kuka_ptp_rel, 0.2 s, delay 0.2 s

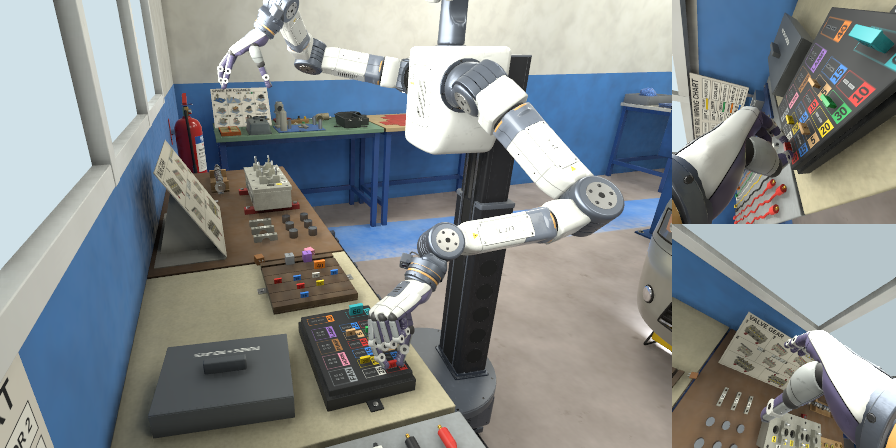R joints 100 24 -69 92 -115 99 -118, 595 -64 1261, 0 0 -100, 100 0 0, 96, tips 15 -12 123, 21 106 124, 4 106 125, -13 107 122, -28 104 102. L joints -35 44 24 110 12 -47 13, 375 592 854, 3 49 -87, -99 -13 -10, 2, tips 14 -37 123, 15 -64 125, 6 -45 62, -10 -43 56, -22 -42 51. Torso joints 763. Base. Camera 579 1133 1352, -17 -90 -39, -98 19 0

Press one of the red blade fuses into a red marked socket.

R: PTP_REL {A1 -0.01, A2 0.08, A3 0.02, A4 0.08, A5 0.01, A6 0.00, A7 0.01}
L: PTP_REL {A1 -0.02, A2 -0.03, A3 0.02, A4 0.08, A5 -0.05, A6 -0.04, A7 0.01}
L: GRIP(0.0)
